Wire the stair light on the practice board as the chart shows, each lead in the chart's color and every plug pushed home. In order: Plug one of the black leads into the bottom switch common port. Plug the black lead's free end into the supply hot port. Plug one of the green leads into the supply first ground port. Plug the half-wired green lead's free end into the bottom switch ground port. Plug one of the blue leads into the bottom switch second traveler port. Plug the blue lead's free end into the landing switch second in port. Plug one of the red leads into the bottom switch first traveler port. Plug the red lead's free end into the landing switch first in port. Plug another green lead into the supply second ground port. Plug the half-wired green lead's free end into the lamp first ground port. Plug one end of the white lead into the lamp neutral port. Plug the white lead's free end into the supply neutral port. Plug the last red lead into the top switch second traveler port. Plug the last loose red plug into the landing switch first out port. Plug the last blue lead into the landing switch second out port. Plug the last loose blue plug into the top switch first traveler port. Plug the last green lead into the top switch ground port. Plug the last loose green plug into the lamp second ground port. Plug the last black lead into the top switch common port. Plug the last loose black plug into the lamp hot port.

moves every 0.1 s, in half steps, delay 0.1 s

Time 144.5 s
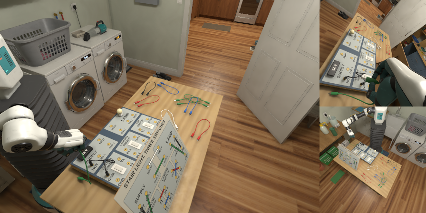C542 R429642345503600497566500575001t518535606i519557607m506545563r489543555l478542551e340623324

R539412542485494475500t501510496
R542416548486492471500t501511495i501489494
R542422555488488468500t501513493i502487492
R540428562488484465500t500509495i501491495m500500499
R541430572488482460500t501508496i502492496
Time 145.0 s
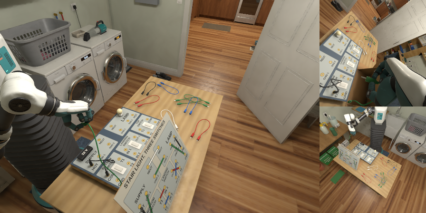C542 R441619356528595486560494579001t519535606i518557607m506545563r489543555l478542551e359629337

R539436578489480459500
R539442585491476457500
R535450594491472453500
R529460600489472452500
R520470601488472453500t500509496i501491495m500500501
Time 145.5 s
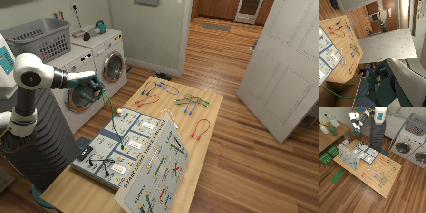C542 R453603378565575488538482591001t519535606i520557607m506545562r489543555l478542551e373635356

R513480601487472455500
R503494599487472459500
R493506588487474467500
R493506553492484480500
R495500521
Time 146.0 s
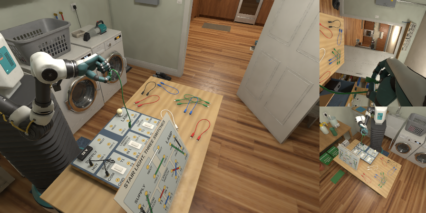C542 R457599403590544501507484599001t518535606i520557607m506545563r489543555l478542551e374646378

hold
hold
hold
hold
R497496505
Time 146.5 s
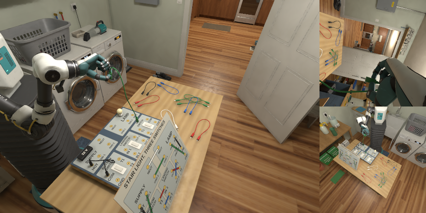C542 R457599406591541503504485599001t518535606i520557607m506545563r489543555l478542551e374647380

R495496504
R495496504
hold
hold
R490510532494492491500
